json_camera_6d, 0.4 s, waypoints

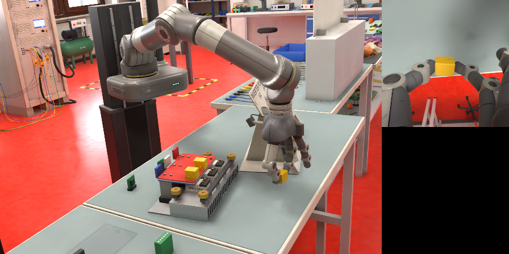R 251 126 1144, 8 94 33, 65 -30 70, 27, tips 0 -27 175, 30 96 176, 0 23 177, -30 98 175. Base. Camera 606, -8 -94 -34
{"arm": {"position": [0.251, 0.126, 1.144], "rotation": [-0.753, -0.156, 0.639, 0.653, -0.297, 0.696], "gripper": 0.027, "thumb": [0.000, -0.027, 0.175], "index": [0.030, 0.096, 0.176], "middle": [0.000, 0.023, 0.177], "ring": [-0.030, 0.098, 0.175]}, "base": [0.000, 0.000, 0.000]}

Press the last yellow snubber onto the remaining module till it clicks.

{"arm": {"position": [0.173, 0.074, 1.176], "rotation": [-0.377, -0.285, 0.881, 0.923, -0.197, 0.331], "gripper": 0.012, "thumb": [0.000, 0.004, 0.161], "index": [0.030, 0.095, 0.176], "middle": [0.000, -0.023, 0.151], "ring": [-0.030, 0.095, 0.176]}, "base": [0.000, 0.000, 0.000]}
